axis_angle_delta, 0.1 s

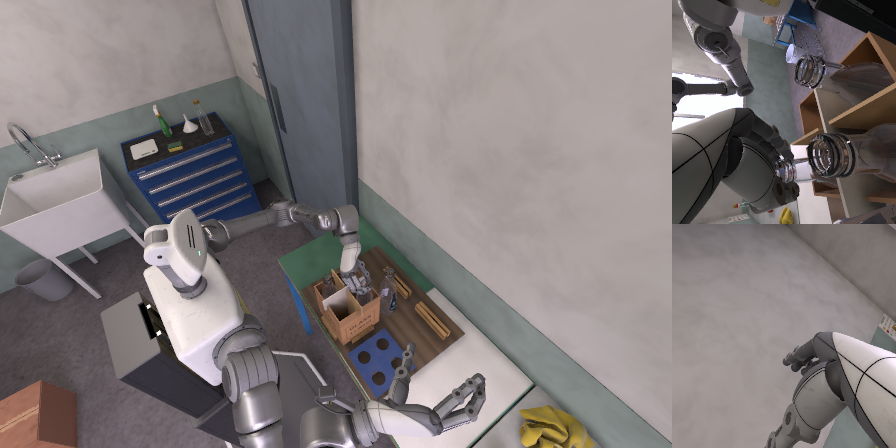R 341 -521 578, 98 21 1, 20 -94 27, 104, tips 9 -10 133, 25 112 135, 7 113 135, -11 113 131. L 477 -173 264, 25 -57 -78, 91 41 0, 25, tips 15 -30 134, 26 -72 136, 7 -71 135, -12 -65 131. Base. Camera 126 -576 1135, 38 57 -73, 78 -62 -8

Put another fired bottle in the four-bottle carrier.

right position: 0.0 0.0 0.0; ring: 0.0 0.0 0.0
left position: -0.3 0.3 0.1; rotation: -0.22 -0.97 -0.06 0.2; gripper: 2.6; thumb: 0.0 0.1 0.0; index: 0.0 -0.1 0.0; middle: 0.0 -0.1 0.0; ring: 0.0 -0.1 0.0
base: 0.0 0.0 0.0
